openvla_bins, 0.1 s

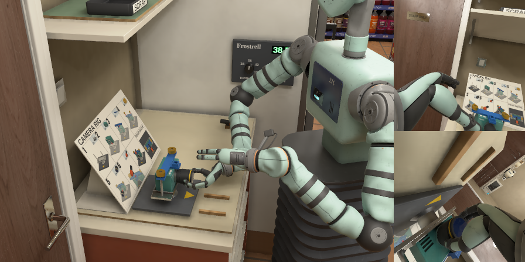R -28 155 1497, -98 -9 18, -20 64 -74, 42, tips 15 12 105, 18 67 105, 3 67 105. L 53 66 1257, -42 2 91, 91 5 42, 81, tips 13 10 103, 18 -89 104, 3 -89 105. Base. Camera 952, -1 -88 -48

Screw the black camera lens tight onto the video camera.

128 128 128 130 128 128 88 129 119 130 128 134 129 128 131 129 128 128 128 128 128 128 255 128 128 128 128 128 128 128 128 128 128 128 128
